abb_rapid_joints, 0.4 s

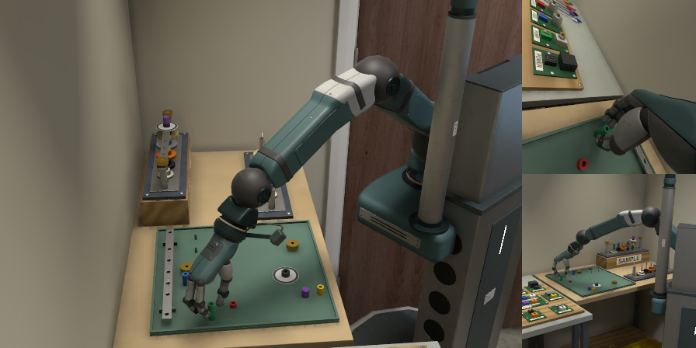R joints -89 42 75 26 0, 53 702 840, 0 0 -100, 1 100 0, 22, tips 15 28 124, 24 65 125, 6 65 125. Torso joints 470. Base. Camera -689 1231 1641, 65 -57 -49, -66 -75 0
MoveAbsJ [-89.3,42.5,74.8,25.8,0.0], vmax, fine, tool0;
g_MoveTo 22.2;
Set_thumb [15.1,28.2,124.1];
Set_index [23.7,65.4,125.3];
Set_middle [6.4,65.4,125.1];
Set_torso [470.1];
Set_base [0.0,0.0,0.0];

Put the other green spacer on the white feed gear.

MoveAbsJ [-89.3,43.0,75.1,25.0,0.0], vmax, fine, tool0;
g_MoveTo 17.2;
Set_thumb [15.1,32.2,124.1];
Set_index [23.7,60.4,125.3];
Set_middle [6.4,60.4,125.1];
